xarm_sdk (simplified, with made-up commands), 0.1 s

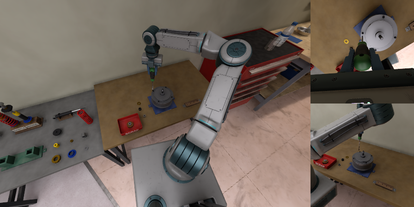R 566 26 287, 2 0 -100, -39 -92 -1, 31. Base. Head -12 55. Camera -6 135 797, 55 -12 -82, -22 -98 0
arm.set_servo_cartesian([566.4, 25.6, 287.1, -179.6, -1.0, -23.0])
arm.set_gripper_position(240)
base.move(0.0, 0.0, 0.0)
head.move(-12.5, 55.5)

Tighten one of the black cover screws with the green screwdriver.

arm.set_servo_cartesian([565.8, 25.3, 285.4, -179.3, -1.0, -22.5])
arm.set_gripper_position(167)
head.move(-12.4, 55.5)
